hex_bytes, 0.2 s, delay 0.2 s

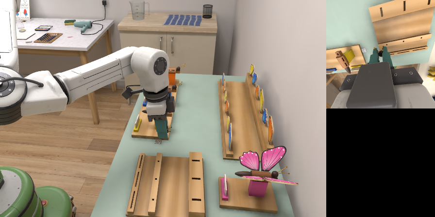R -8 513 633, 12 99 -2, -11 0 -99, 15. Base. Camera 638, -1 56 83, 100 2 0

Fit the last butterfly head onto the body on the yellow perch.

8345C87A37F47FE81EFF4800800800
